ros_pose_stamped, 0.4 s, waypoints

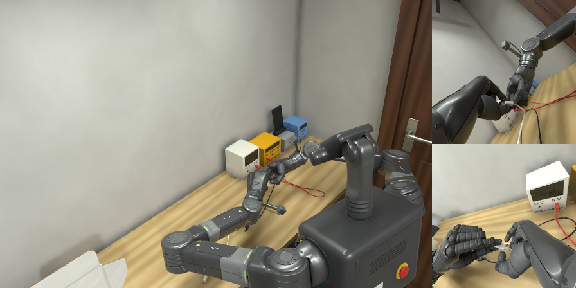R 517 -90 106, -32 83 -46, 94 23 -24, 13, tips 18 27 106, 17 67 108, 6 43 74, -10 40 66, -22 39 60. L 517 -81 127, 56 -58 -59, -36 47 -81, 0, tips 14 -39 125, 16 -56 126, 6 -45 63, -10 -42 56, -22 -42 51. Base. Camera -401 651 1012, 74 -43 -52, -53 -84 -7
right_pose: {position: {x: 0.5173, y: -0.0904, z: 0.1060}, orientation: {x: -0.577, y: -0.629, z: -0.233, w: 0.465}}
right_gripper: {position: 0.0134}
right_thumb: {thumb_x: 0.0175, thumb_y: 0.0270, thumb_z: 0.1065}
right_index: {index_x: 0.0171, index_y: 0.0675, index_z: 0.1080}
right_middle: {middle_x: 0.0064, middle_y: 0.0432, middle_z: 0.0744}
right_ring: {ring_x: -0.0097, ring_y: 0.0402, ring_z: 0.0659}
right_little: {little_x: -0.0216, little_y: 0.0394, little_z: 0.0596}
left_pose: {position: {x: 0.5174, y: -0.0810, z: 0.1265}, orientation: {x: -0.307, y: 0.837, z: -0.415, w: 0.183}}
left_gripper: {position: 0.0000}
left_thumb: {thumb_x: 0.0144, thumb_y: -0.0391, thumb_z: 0.1247}
left_index: {index_x: 0.0160, index_y: -0.0559, index_z: 0.1256}
left_middle: {middle_x: 0.0063, middle_y: -0.0455, middle_z: 0.0628}
left_ring: {ring_x: -0.0101, ring_y: -0.0422, ring_z: 0.0561}
left_little: {little_x: -0.0219, little_y: -0.0423, little_z: 0.0509}
base: {forward: 0.0000, left: 0.0000, turn_left: 0.000}

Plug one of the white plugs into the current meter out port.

right_pose: {position: {x: 0.5168, y: -0.0873, z: 0.1084}, orientation: {x: -0.578, y: -0.629, z: -0.233, w: 0.465}}
right_thumb: {thumb_x: 0.0175, thumb_y: 0.0270, thumb_z: 0.1066}
right_index: {index_x: 0.0169, index_y: 0.0674, index_z: 0.1079}
right_middle: {middle_x: 0.0064, middle_y: 0.0432, middle_z: 0.0746}
right_little: {little_x: -0.0211, little_y: 0.0394, little_z: 0.0591}
left_pose: {position: {x: 0.5180, y: -0.0799, z: 0.1261}, orientation: {x: -0.239, y: 0.839, z: -0.439, w: 0.215}}
left_thumb: {thumb_x: 0.0163, thumb_y: -0.0512, thumb_z: 0.1206}
left_index: {index_x: 0.0177, index_y: -0.0441, index_z: 0.1208}
left_middle: {middle_x: 0.0063, middle_y: -0.0447, middle_z: 0.0633}
left_ring: {ring_x: -0.0102, ring_y: -0.0425, ring_z: 0.0559}
left_little: {little_x: -0.0215, little_y: -0.0424, little_z: 0.0507}
base: {forward: 0.0001, left: 0.0000, turn_left: 0.000}
